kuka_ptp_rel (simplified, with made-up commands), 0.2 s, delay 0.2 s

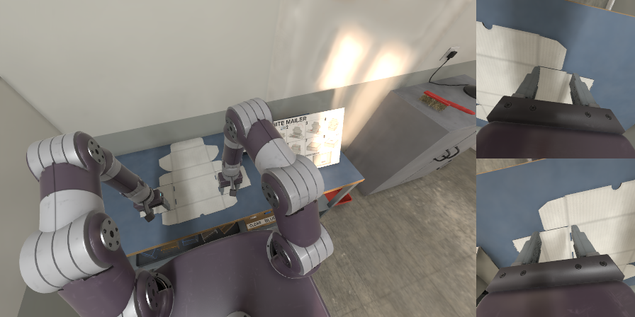R joints -11 32 33 101 21 13 -9, 396 -103 72, 0 8 -100, 0 100 8, 60. L joints 6 32 33 103 20 13 -25, 396 206 73, 1 -8 -100, 0 100 -8, 60. Torso joints 800. Base. Head -18 53. Camera 14 -22 827, 57 -18 -80, -31 -95 0

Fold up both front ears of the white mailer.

R: PTP_REL {A1 0.04, A2 0.03, A3 1.02, A4 -0.72, A5 1.13, A6 -0.31, A7 -1.19}
L: PTP_REL {A1 -0.06, A2 -0.02, A3 1.40, A4 -1.04, A5 1.39, A6 -0.31, A7 -1.35}
